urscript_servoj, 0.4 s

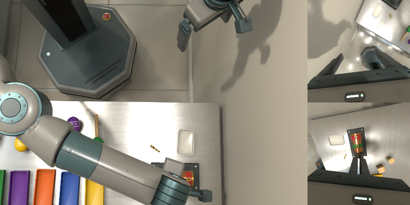R joints 86 -2 -93 29 -90 85 -5, 805 -40 120, 0 0 -100, 60 -80 0, 7. L joints -39 147 33 114 124 -58 49, 544 260 280, 0 0 -100, 0 -100 0, 128. Torso joints 783. Camera 717 -18 963, -14 10 -99, 57 82 0
servoj([1.5067, -0.0379, -1.6181, 0.5148, -1.5639, 1.4862, -0.0906]) # right
rq_move(241) # right
servoj([-0.6798, 2.5571, 0.5700, 1.9855, 2.1622, -1.0039, 0.8495]) # left
rq_move(0) # left
set_torso([0.783])

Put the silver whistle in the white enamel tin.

servoj([1.5118, -0.0293, -1.6177, 0.5340, -1.5628, 1.4927, -0.2201]) # right
rq_move(255) # right
servoj([-0.6809, 2.5563, 0.5696, 1.9839, 2.1621, -1.0043, 0.8479]) # left
